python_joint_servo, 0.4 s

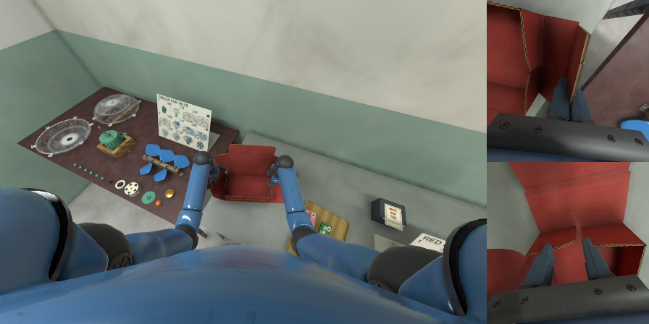R joints -9 10 85 6 -89 -84, 511 -125 83, 10 12 -99, -99 -4 -10, 45. L joints -2 6 94 3 -97 4, 485 194 103, 6 -5 -100, -3 100 -5, 6. Torso joints 777. Base. Camera 95 5 911, 54 4 -84, 7 -100 0
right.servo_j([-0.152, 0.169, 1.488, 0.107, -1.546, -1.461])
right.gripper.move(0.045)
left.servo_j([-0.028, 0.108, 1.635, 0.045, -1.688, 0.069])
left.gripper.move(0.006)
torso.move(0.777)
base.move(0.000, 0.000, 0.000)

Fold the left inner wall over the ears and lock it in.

right.servo_j([-0.153, 0.181, 1.441, 0.111, -1.533, -1.466])
left.servo_j([-0.288, 0.176, 1.605, -0.214, -1.794, 0.264])
left.gripper.move(0.000)
